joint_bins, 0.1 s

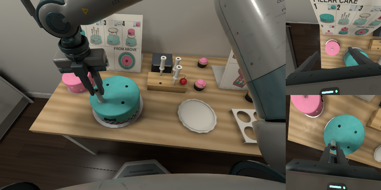R joints 115 -3 -101 104 -68 73 -79, 429 144 168, 0 0 -100, 0 -100 0, 25. L joints 119 36 -105 74 -68 98 -143, 684 289 304, 0 0 -100, 0 -100 0, 128. Torso joints 584. Camera 129 -4 540, 58 -5 -81, -8 -100 0

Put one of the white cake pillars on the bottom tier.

128 128 128 128 128 128 128 0 128 128 128 128 128 128 128 255 128
